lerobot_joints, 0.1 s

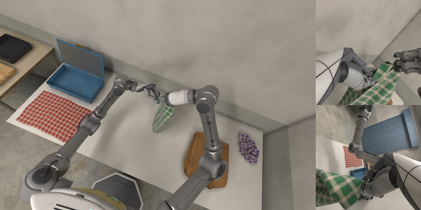R joints 74 47 -20 93 115 -89 -68, 649 -102 1302, 40 41 -82, -60 79 10, 0, tips 18 47 133, 26 60 136, 7 59 135, -11 54 132. L joints 54 15 -8 97 78 -74 55, 668 -55 1224, -43 -85 -31, -89 45 0, 0, tips 17 -44 135, 25 -56 136, 6 -54 136, -11 -51 132. Torso joints 755. Base. Camera 222 -115 1982, 48 6 -87, 35 -93 14
{"right_j1.pos": 74.3, "right_j2.pos": 46.8, "right_j3.pos": -20.4, "right_j4.pos": 93.3, "right_j5.pos": 114.7, "right_j6.pos": -88.9, "right_j7.pos": -68.2, "right_grip.pos": 0, "right_thumb_x.pos": 18.0, "right_thumb_y.pos": 46.6, "right_thumb_z.pos": 132.8, "right_index_x.pos": 26.2, "right_index_y.pos": 60.1, "right_index_z.pos": 135.6, "right_middle_x.pos": 6.9, "right_middle_y.pos": 59.2, "right_middle_z.pos": 135.4, "right_ring_x.pos": -11.1, "right_ring_y.pos": 53.7, "right_ring_z.pos": 131.6, "left_j1.pos": 53.9, "left_j2.pos": 15.4, "left_j3.pos": -8.3, "left_j4.pos": 97.3, "left_j5.pos": 78.4, "left_j6.pos": -74.5, "left_j7.pos": 55.1, "left_grip.pos": 0, "left_thumb_x.pos": 17.4, "left_thumb_y.pos": -44.3, "left_thumb_z.pos": 135.1, "left_index_x.pos": 24.5, "left_index_y.pos": -55.7, "left_index_z.pos": 136.0, "left_middle_x.pos": 5.7, "left_middle_y.pos": -54.0, "left_middle_z.pos": 135.9, "left_ring_x.pos": -11.4, "left_ring_y.pos": -51.1, "left_ring_z.pos": 131.5, "t1.pos": 754.7, "forward.pos": 0.0, "left.pos": 0.0, "turn_left.pos": 0.0}

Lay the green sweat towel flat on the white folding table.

{"right_j1.pos": 74.3, "right_j2.pos": 46.8, "right_j3.pos": -20.4, "right_j4.pos": 93.4, "right_j5.pos": 114.7, "right_j6.pos": -88.9, "right_j7.pos": -68.2, "right_grip.pos": 0, "right_thumb_x.pos": 19.0, "right_thumb_y.pos": 61.3, "right_thumb_z.pos": 126.7, "right_index_x.pos": 23.3, "right_index_y.pos": 49.0, "right_index_z.pos": 130.8, "right_middle_x.pos": 6.5, "right_middle_y.pos": 53.5, "right_middle_z.pos": 132.9, "right_ring_x.pos": -11.1, "right_ring_y.pos": 53.7, "right_ring_z.pos": 131.6, "left_j1.pos": 54.2, "left_j2.pos": 16.2, "left_j3.pos": -8.4, "left_j4.pos": 97.9, "left_j5.pos": 78.0, "left_j6.pos": -75.0, "left_j7.pos": 55.7, "left_grip.pos": 0, "left_thumb_x.pos": 20.2, "left_thumb_y.pos": -68.1, "left_thumb_z.pos": 125.6, "left_index_x.pos": 21.6, "left_index_y.pos": -41.7, "left_index_z.pos": 130.2, "left_middle_x.pos": 5.5, "left_middle_y.pos": -47.0, "left_middle_z.pos": 132.4, "left_ring_x.pos": -11.4, "left_ring_y.pos": -51.4, "left_ring_z.pos": 131.5, "t1.pos": 754.8, "forward.pos": 0.1, "left.pos": -0.2, "turn_left.pos": 0.0}
